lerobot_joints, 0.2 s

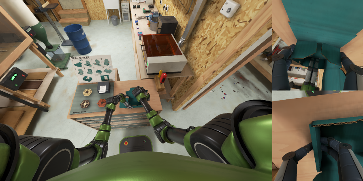R joints -23 8 85 -39 -104 -71, 494 -123 901, 7 0 -100, 2 100 0, 9, tips 0 -13 142, 12 13 144, -12 13 144. L joints -10 -3 91 31 -45 -165, 497 17 909, -3 -65 -76, 100 4 -7, 115, tips 0 67 146, 12 -65 148, -12 -66 147. Torso joints 770. Base. Camera 101 -6 1761, 52 -5 -85, -9 -100 0
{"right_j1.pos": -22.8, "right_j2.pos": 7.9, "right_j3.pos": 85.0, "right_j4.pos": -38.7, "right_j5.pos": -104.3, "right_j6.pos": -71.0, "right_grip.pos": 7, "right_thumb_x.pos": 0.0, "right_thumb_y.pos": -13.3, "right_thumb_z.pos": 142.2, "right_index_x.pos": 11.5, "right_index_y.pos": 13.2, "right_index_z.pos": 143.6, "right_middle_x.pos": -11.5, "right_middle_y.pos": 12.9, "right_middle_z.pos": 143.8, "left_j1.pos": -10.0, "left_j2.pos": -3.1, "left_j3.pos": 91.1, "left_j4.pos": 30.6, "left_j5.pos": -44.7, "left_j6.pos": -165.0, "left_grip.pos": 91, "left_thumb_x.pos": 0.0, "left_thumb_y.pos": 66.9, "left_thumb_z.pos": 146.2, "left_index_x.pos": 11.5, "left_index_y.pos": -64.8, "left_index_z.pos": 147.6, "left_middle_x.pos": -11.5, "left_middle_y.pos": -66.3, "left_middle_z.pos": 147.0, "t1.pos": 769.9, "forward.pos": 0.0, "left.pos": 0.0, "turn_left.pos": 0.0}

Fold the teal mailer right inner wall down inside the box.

{"right_j1.pos": -22.9, "right_j2.pos": 7.9, "right_j3.pos": 84.6, "right_j4.pos": -38.8, "right_j5.pos": -104.2, "right_j6.pos": -70.7, "right_grip.pos": 0, "right_thumb_x.pos": 0.0, "right_thumb_y.pos": 3.9, "right_thumb_z.pos": 133.6, "right_index_x.pos": 11.5, "right_index_y.pos": 1.8, "right_index_z.pos": 139.8, "right_middle_x.pos": -11.5, "right_middle_y.pos": -0.5, "right_middle_z.pos": 139.0, "left_j1.pos": -10.0, "left_j2.pos": -3.1, "left_j3.pos": 91.1, "left_j4.pos": 30.6, "left_j5.pos": -44.7, "left_j6.pos": -165.0, "left_grip.pos": 80, "left_thumb_x.pos": 0.0, "left_thumb_y.pos": 63.9, "left_thumb_z.pos": 147.3, "left_index_x.pos": 11.5, "left_index_y.pos": -62.8, "left_index_z.pos": 147.6, "left_middle_x.pos": -11.5, "left_middle_y.pos": -63.2, "left_middle_z.pos": 148.0, "t1.pos": 769.7, "forward.pos": 0.0, "left.pos": 0.0, "turn_left.pos": 0.0}
